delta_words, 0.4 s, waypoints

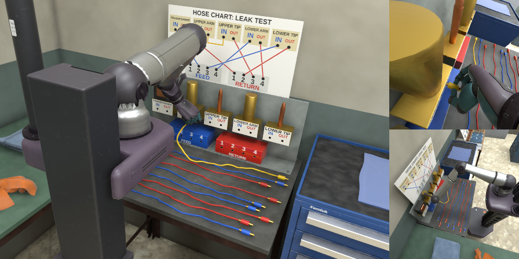R 16 685 1357, 3 92 40, 88 17 -44, 2, tips 17 35 106, 18 58 108, 6 45 62, -10 43 56, -22 42 51. Base. Camera 802, 2 47 88, 100 -5 0

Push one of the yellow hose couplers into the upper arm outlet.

R right 6 up 3 away 13 tipaway 5 cw 4 tipright 3 close 2t504523485i505477483m500499501r500500500l500500500 B500500500
